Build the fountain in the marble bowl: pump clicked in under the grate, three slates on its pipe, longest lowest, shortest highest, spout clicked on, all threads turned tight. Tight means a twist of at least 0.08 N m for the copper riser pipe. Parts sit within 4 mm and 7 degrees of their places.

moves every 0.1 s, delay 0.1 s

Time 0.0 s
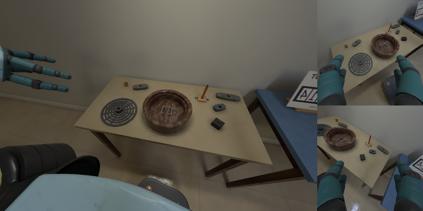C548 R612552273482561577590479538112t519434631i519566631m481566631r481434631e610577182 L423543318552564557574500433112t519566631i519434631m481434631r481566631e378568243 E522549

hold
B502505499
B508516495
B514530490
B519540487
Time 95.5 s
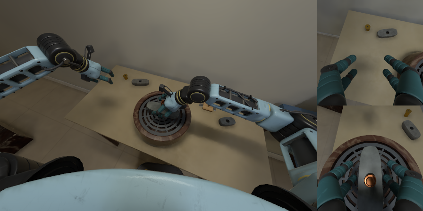C556 R499609320444580521536500593075t518455631i519546631m481542631r481457631e599575276 L430590351508588548599500483061t519539631i519462631m481461631r481539631e374551268 E507556

Rr500497500
R501500499
hold
Rm500501500
hold
R501496499
R501491499
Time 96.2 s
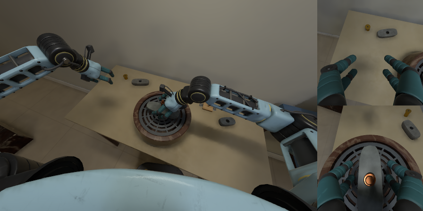C556 R499609320444580521536501593075t518455631i519546631m481545631r481455631e599575276 L430590351508588548599500483061t519539631i519462631m481461631r481539631e374551268 E507556

R501484499
R500479499
R504471499501501500500e502484505
R512463500500504499500
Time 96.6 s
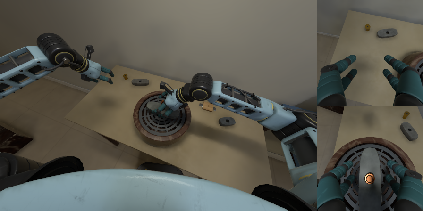C556 R499604320444580521536500593075t518455631i519546631m481545631r481455631e599572277 L430590351508588548599500483061t519539631i519462631m481461631r481539631e374551268 E507556

R525458503500510499500
R538460505499516498500
R548467506499520498500
R554475507499522498500
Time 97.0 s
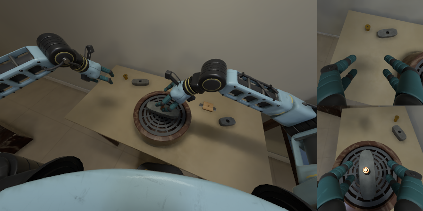C556 R508591321448581528547500588075t518455631i519546631m481545631r481455631e605565274 L430590351508588548599500483061t519539631i519462631m481461631r481539631e374551268 E507556

R556483508499524498500
R557488508498524497500
R556492508498524497500
R556495508498524497500
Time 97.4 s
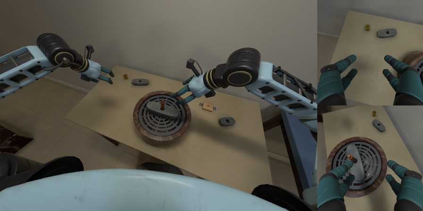C556 R529585324461583540571500570075t518455631i519546631m481545631r481455631e613561264 L430590351508587548599500483061t519539631i519462631m481461631r481539631e374551268 E507556

R556498508498525498500
R557500509498525498500
R557502509497524498500e513489474
R557504509497524498500
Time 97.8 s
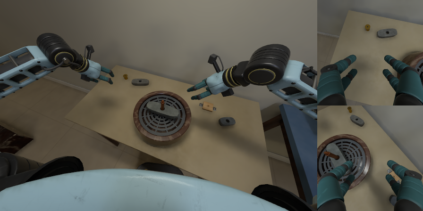C556 R548584328475584547588500547075t518455631i519546631m481545631r481455631e619558254 L430590351508587548599500483061t519539631i519462631m481461631r481539631e374551268 E507556

R556505508497524498500
R556506508498524498500
R554507508498524499500
R551508507498522499500
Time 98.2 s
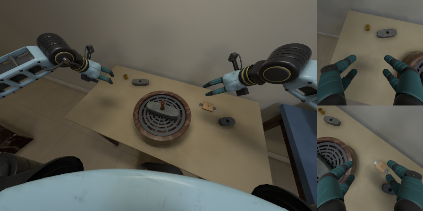C556 R565586330487586549597500525075t518455631i519546631m481545631r481455631e622556247 L430590351508588548599500483061t519539631i519462631m481461631r481539631e374551268 E507556

R543508506498519499500
R532507504498514499500
R519506502499509499500
R511504501
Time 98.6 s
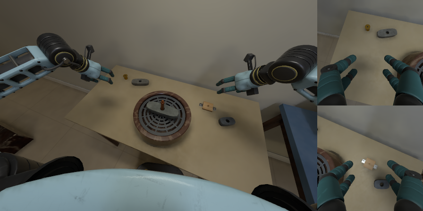C556 R579589333498587548600500504075t518455631i519546631m481545631r481455631e622555244 L430590351508588548599500483061t519539631i519462631m481461631r481539631e374551268 E507556

hold
hold
hold
hold
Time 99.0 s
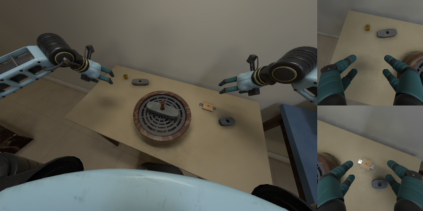C556 R581590333500587548600500502075t518455631i519546631m481545631r481455631e622555243 L430590351508588548599500483061t519539631i519462631m481461631r481539631e374551268 E507556

B499502496
B498509486
B496519472
B494528457
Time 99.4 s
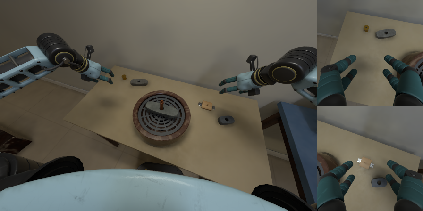C556 R580590333499588548600500502075t518455631i519546631m481545631r481455631e622555246 L430590351508588548599500483061t519539631i519462631m481461631r481539631e374551266 E507556

B493536445
B492542437
B492545431
B492546429
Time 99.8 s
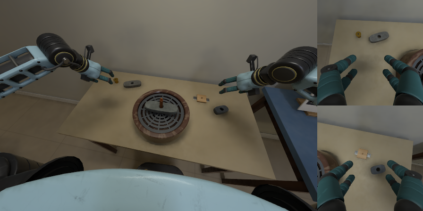C555 R581590333500587549600499502075t518455631i519546631m481545631r481455631e622555244 L430590351508587548599500483061t519539631i519462631m481461631r481539631e374551269 E507556

B492546431
B492542436
B493536444
B494529456
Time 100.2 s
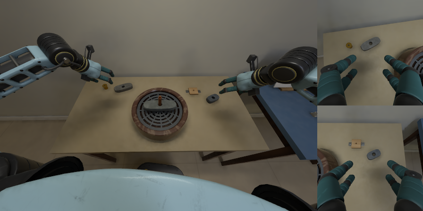C556 R581590333500587549600499502075t518455631i519546631m481545631r481455631e623555244 L430590351508588548599500483061t519539631i519462631m481461631r481539631e375551269 E507556

B495520469
B498510484
hold
hold
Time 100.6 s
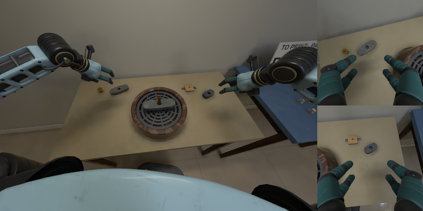C556 R581590333500587549600499502075t518455631i519546631m481545631r481455631e623555243 L430590351508588548599500483061t519539631i519462631m481461631r481539631e375551269 E507556

hold
hold
hold
hold
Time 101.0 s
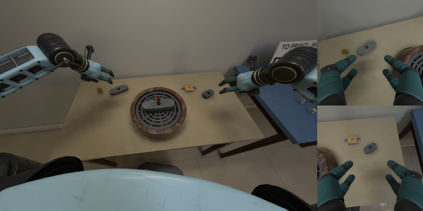C556 R581590333500587549600499502075t518455631i519546631m481545631r481455631e623555243 L430590351508587548599500483061t519539631i519462631m481461631r481539631e374551268 E507556

hold
R500500500t500499500i500501500m500502500r500498500 L500500500500501500500t500501500i500498500m500499500r500501500
R500504504501498500500t500487500i500513500m500513500r500487500 L500504503501504500500t500505500i500494500m500495500r500506500
R499510510502495500500t500484500i500516500m500516500r500484500 L500510507502509500500t500505500
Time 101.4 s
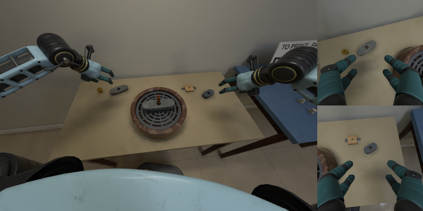C556 R580591334499587549600499503088t518447632i519552632m481552631r481448632e622556244 L430591352509587548598500481067t519542631i519459631m481459631r481541631e374551268 E507556

R499520521503489500500 L500517512503515499500r500504500
R499530532504484501500 L500522516503519499500
R499538540505480501500 L500525519503522499500
R499543545507478502500 L501526520503523499500
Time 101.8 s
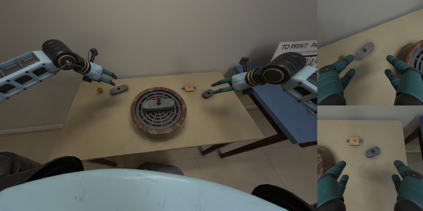C556 R580599343491586551598500518107t518439631i519561631m481561631r481439631e621559248 L431597357519586547593500463071t519544631i519456631m481457631r481543631e374552269 E507556

R499545547507477502500 L501526520504523498500
R499546546507478502500 L500526520504523498500
R499543543507480502500 L500526520504523497500
R499539537506482502500 L500526520504524497500
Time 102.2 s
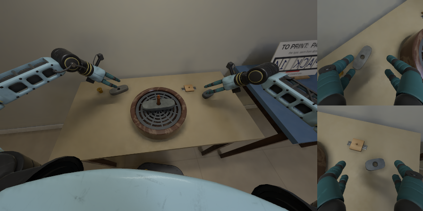C556 R579614359475582551590501543107t518439631i519561631m481561631r481439631e616567257 L431606364533584543579500439072t519544631i519456631m481456631r481544631e376555272 E507556

R499530527505487502500 L500527520504523497500
R499521517504491501500 L500527521503523497500
R500513509 L500527520503523497500
R500507504 L501527519503522498500
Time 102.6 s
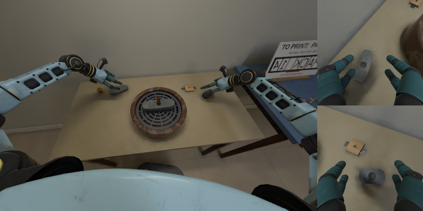C556 R579622366467579551584500554107t518439631i519561631m481561631r481439631e611572263 L432615371547581534560499420072t519544631i519456631m481456631r481544631e381559280 E507556

L501523515503518498500
L501518511502513499500
L500511506502507499500
L500507502
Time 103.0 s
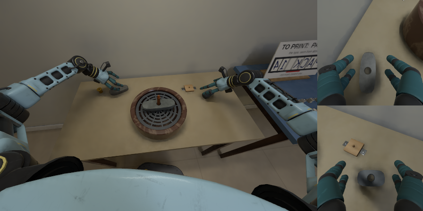C556 R579623367467579551584500554107t518439631i519561631m481561631r481439631e610572263 L432623375554580527544500410072t519544631i519456631m481456631r481544631e386564286 E507556

L500503500501501500500
hold
hold
hold
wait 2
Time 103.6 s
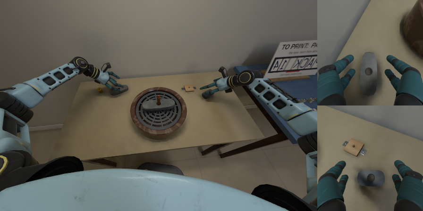C556 R579623367467579552584500554107t518439631i519561631m481561631r481439631e610572263 L432623375555579527544500410072t519544631i519456631m481456631r481544631e387565286 E507556

hold
L501498499
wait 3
L500505500500501500500
L500511501
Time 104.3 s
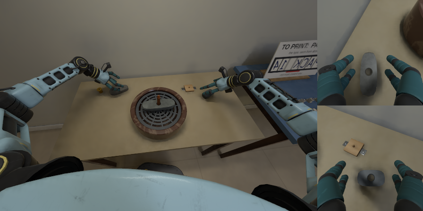C556 R579623367467579552584500554107t518439631i519561631m481561631r481439631e610572263 L432623375555579527544500410072t519544631i519456631m481456631r481544631e387565287 E507556

L500519502500501500500
L500524501500501500500
L499522501
L500517500t500494500i500506500m500506500r500494500
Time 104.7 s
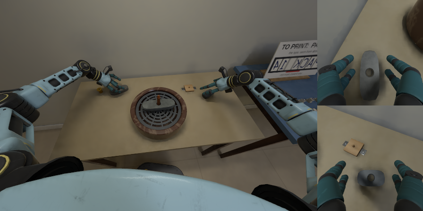C556 R579623367467579552584500554107t518439631i519561631m481561631r481439631e610572263 L432631376555579525542500409072t519544631i519456631m481456631r481544631e389568288 E507556

L500510499t500488500i500512500m500512500r500488500
L500506499t500488500i500512500r500488500
Lt500488500i500512500m500512500r500488500
Lt500499500i500502500m500502500r500498500
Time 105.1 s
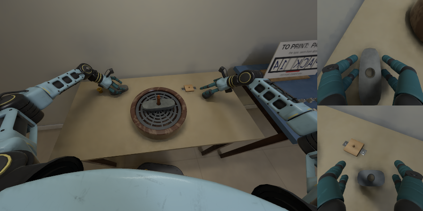C556 R579623367467579552584500554107t518439631i519561631m481561631r481439631e610572263 L432634376555579526542500409046t519531631i519468631m481467631r481533631e390569289 E507556

Lt500493498i500512497m500514497r500486497
Lt500482494i500529490m500532489r500468489
Lt500471488i500543478m500547477r500453477
Lt500476489i500536479m500549474r500451474
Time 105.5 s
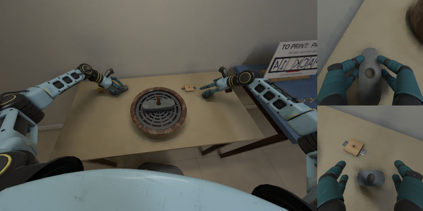C556 R579623367467579552584500554107t518439631i519561631m481561631r481439631e610572263 L432634376555580526542500409000t519509624i519499621m481469631r481531631e390569289 E507556

Lt500491496i500514492m500544478r500455478
Lt500516507i500476511m500507500r500492500
Li500475511m500509500r500491500
Lm500510500r500489500
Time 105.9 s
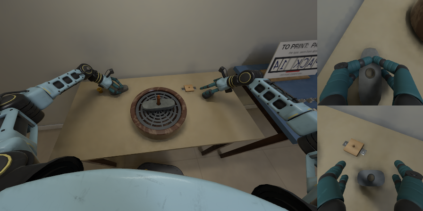C556 R579623367467579552584500554107t518439631i519561631m481561631r481439631e610572263 L432634376555579526542500409018t519520630i519486628m481468631r481532632e390569289 E507556

Lm500512499r500487499
Li500496501m500514499r500485499
L501497499i500499500m500515498r500484498
L502493498m500517497r500482497
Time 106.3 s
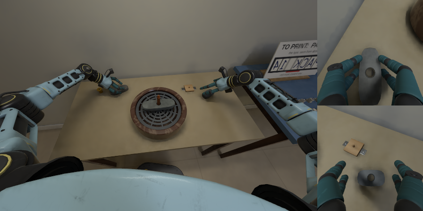C556 R579623367467579552584500554107t518439631i519561631m481561631r481439631e610572263 L432634376555580526542500409034t519525631i519475631m481468633r481532633e390569289 E507556

L507485495500501500500m500518497r500481496
L515475489500502500500m500520496r500480495e492487496
L524466481500504500500m500521495r500479495
L533460475500505500500m500522494r500478494
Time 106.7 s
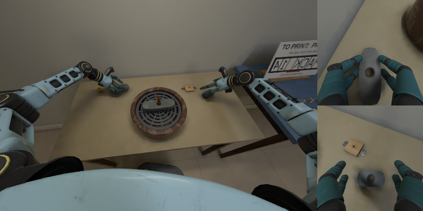C556 R579623367467579551584500554107t518439631i519561631m481561631r481439631e611572263 L436627373555580524541500409034t519525631i519475631m481468633r481532633e387565286 E507556

L540456471500506500500m500524494r500476494
L544455468500506500500m500525493r500475493
L545455467500507500500m500526492r500474492
L546456466500507499500m500527491r500473491
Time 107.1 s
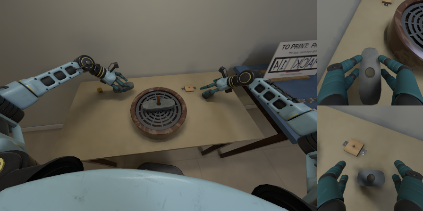C556 R579623367467579551584500554107t518439631i519561631m481561631r481439631e611572263 L450613363556580521535500406034t519525631i519475631m481468633r481531633e384560283 E507556

L546457466499507499500m500528491r500472491
L548458465499507499500m500529490r500471490
L548458465499507500500m500530490r500470490
L549458465500507500500m500532489r500469489e508490512
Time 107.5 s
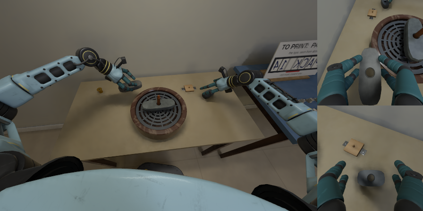C556 R579623367467579551584500554107t518439631i519561631m481561631r481439631e610572263 L465599352558580517528500404034t519525631i519475631m481469632r481531632e383557284 E507556

L549460465500507500500m500533488r500468488e510487515
Re500497502 L549462464500508499500r500467487e513489519
L550465463499508500500m500535487r500466487e517489521
L551467463499508500500m500536486r500465486e522491524
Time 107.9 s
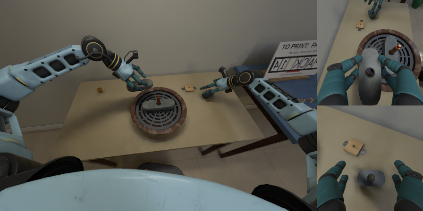C556 R579623367467579552584500554107t518439631i519561631m481561631r481439631e611572263 L482587340559580512520500402034t519525631i519475631m481469632r481531632e387553289 E507556

L549474464500507500500m500537485r500464485e522492523
L546483466500507499500m500538485r500463485
L536494472500505499500m500539484r500462484
L524504481500504499500m500539483r500461484
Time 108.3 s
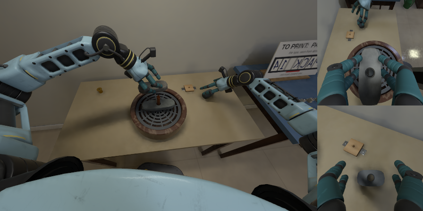C556 R579623367467579552584500554107t518439631i519561631m481561631r481439631e610571263 L497581329560580507512500401034t519525631i519475631m481469632r481531632e394551296 E507556

L512508489m500540483r500460483
L505508494m500541483
L501505498m500541482r500459482
Lm500542482r500458482
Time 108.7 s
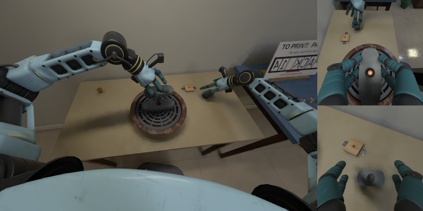C556 R579623367467579552584500554107t518439631i519561631m481561631r481439631e611571263 L501584327561579506510500401034t519525631i519475631m481469632r481531632e396552298 E507556

L499500499m500543481
Lr500457481
Lm500544481r500456481
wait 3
L499503498
L498508497500499500500
